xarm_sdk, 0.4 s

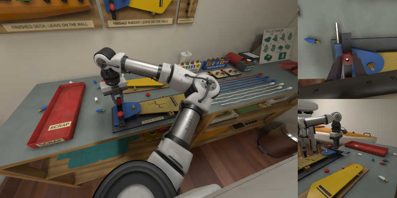R 651 24 90, 0 0 -100, 18 -98 0, 27. Base. Camera 248 -23 474, 68 -20 -71, -29 -96 0
arm.set_servo_cartesian([650.5, 23.9, 90.1, -179.8, -0.2, 10.6])
arm.set_gripper_position(207)
base.move(0.0, 0.0, 0.0)

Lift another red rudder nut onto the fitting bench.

arm.set_servo_cartesian([650.3, 23.9, 92.7, -179.9, -0.2, 11.6])
arm.set_gripper_position(0)
